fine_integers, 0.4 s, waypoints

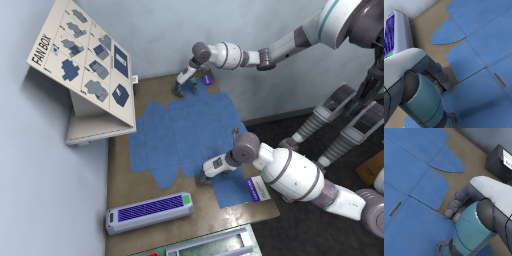R 541 -609 25, -13 4 -99, 94 -31 -13, 50, tips 21 22 153, 30 93 154, 6 92 154. L 707 -73 26, -13 3 -99, -95 29 14, 50, tips 21 -23 153, 30 -93 155, 6 -93 154. Base. Camera 967 204 846, -29 -54 -79, -86 51 -3
54112,-60890,2523,-24572,-17830,1231,4995,2144,2228,15322,2962,9321,15449,582,9206,15417,70695,-7335,2554,18102,-24534,-1630,4972,2142,-2282,15309,2999,-9281,15500,592,-9307,15401,0,0,0

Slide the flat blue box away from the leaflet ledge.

54401,-60863,3196,-24398,-18032,1269,4979,2160,2204,15288,2957,9314,15452,583,9267,15407,70618,-7586,3533,18143,-24581,-1613,4928,2176,-2289,15346,2994,-9292,15505,594,-9166,15358,8,-3,-1
